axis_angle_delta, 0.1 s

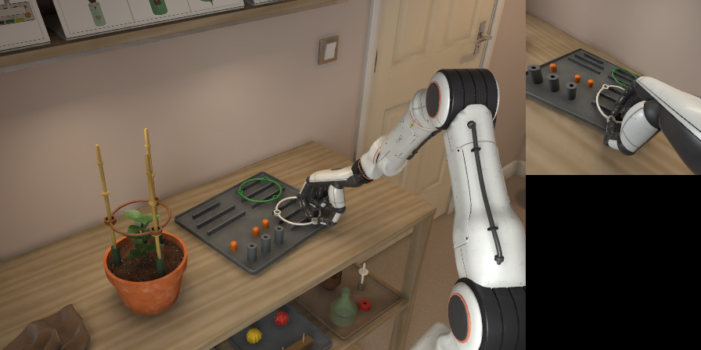R 640 -277 19, 6 25 -97, 100 2 7, 4, tips 24 46 155, 26 81 157, 9 62 105, -14 57 94, -31 55 84. Camera -91 653 887, 61 -60 -52, -70 -71 1

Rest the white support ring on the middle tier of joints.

position: 0.0 0.0 0.0; gripper: 0.0; thumb: 0.0 0.2 -0.1; index: 0.0 -0.2 -0.2; middle: 0.0 0.0 0.0; ring: 0.0 0.0 0.0; little: 0.1 0.1 -0.1
